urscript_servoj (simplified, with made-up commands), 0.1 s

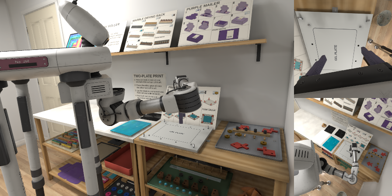R joints 48 101 -82 118 -76 91 -73, 652 92 941, 0 1 -100, -59 -81 0, 110. Torso joints 592. Base. Camera 158 -842 1326, 28 93 -23, 95 -31 -7
servoj([0.8375, 1.7703, -1.4392, 2.0571, -1.3302, 1.5866, -1.2740])
rq_move(0)
set_torso([0.592])
set_base([0.000, 0.000, 0.0000])

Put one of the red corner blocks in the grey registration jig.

servoj([0.8345, 1.7758, -1.4400, 2.0602, -1.3325, 1.5891, -1.2681])
set_base([0.041, -0.023, -0.0937])
